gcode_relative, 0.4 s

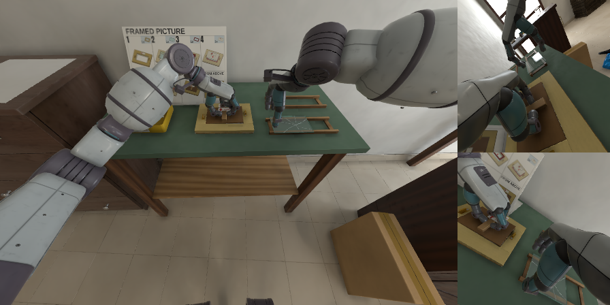R 711 -188 79, 0 0 -100, 100 -3 0, 78, tips 21 9 153, 30 108 155, 6 107 154. L 787 -17 23, 8 -12 -99, 1 99 -12, 6, tips 24 -38 133, 28 -73 135, 9 -56 79. Base. Camera 257 -4 415, 64 -3 -77, -5 -100 0

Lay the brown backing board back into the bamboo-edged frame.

T1 G91 G1 X-3.5 Y1.5 Z-0.2 A0.0 B0.5 C0.3 S63.7
T1 M100 (thumb) 0.0 2.7 0.0
T1 M100 (index) -0.1 -4.6 0.0
T1 M100 (middle) 0.0 -2.8 0.0
T2 G91 G1 X-0.2 Y1.1 Z-7.3 A3.1 B3.2 C0.1 S0.0
